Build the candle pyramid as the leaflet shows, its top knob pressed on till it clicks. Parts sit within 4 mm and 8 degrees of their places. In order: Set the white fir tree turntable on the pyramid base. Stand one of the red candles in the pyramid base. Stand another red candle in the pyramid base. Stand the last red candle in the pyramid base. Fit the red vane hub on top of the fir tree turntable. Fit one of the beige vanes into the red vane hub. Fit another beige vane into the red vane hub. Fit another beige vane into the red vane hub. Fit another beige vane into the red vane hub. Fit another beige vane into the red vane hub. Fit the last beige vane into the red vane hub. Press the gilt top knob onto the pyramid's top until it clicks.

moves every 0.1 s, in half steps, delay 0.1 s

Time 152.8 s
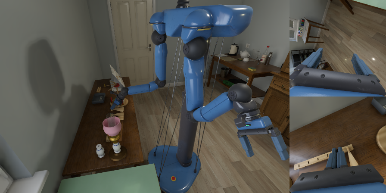C530 R412694527437577507512501599007e527637534 L599618329524573437459567562094e566636415

R511440587500530498500
R510442591500532498500
R511446594499532498500
R509450593499532496500
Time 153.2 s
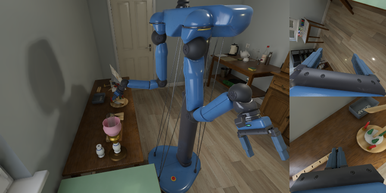C530 R415680546441578520534501594007e529637534 L599618329524573437459567562094e566636415

R509452595501534496500
R508452597500534498500
R508454597500532498500
R509456595500532498500
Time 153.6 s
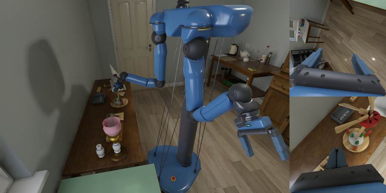C530 R417670567449580533555501583007e524637534 L599618329524573437459567562094e566636415

R507460593499530498500
R505466584499524498500
R504480565500518498500
R503492544500512500500
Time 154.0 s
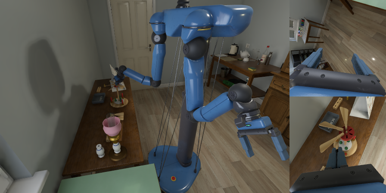C530 R419661587458581542572501570007e515637537 L599618329524573437459567562094e566636415

R500498523500506500500
hold
R500498500
hold
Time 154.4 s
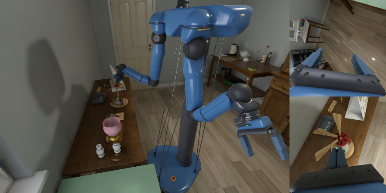C530 R419660593461581544575501566007e512637538 L599618330524573437459567562094e566636415

hold
hold
R499502506
R497504514502502500500
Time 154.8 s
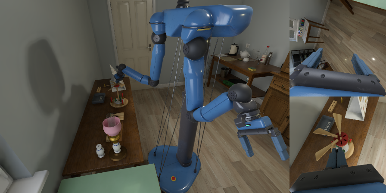C530 R419660593461581544575501566007e512637538 L599618329524573437459567562094e566636415

R491506527
R486508538500504500500
R486508538
R490508531500502500500
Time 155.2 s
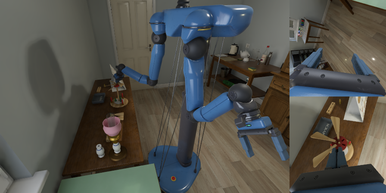C530 R417661599462581545577500564007e509636540 L599618329524574437459567562094e566636415

R495508519
R499506506
R500506500
R500508498
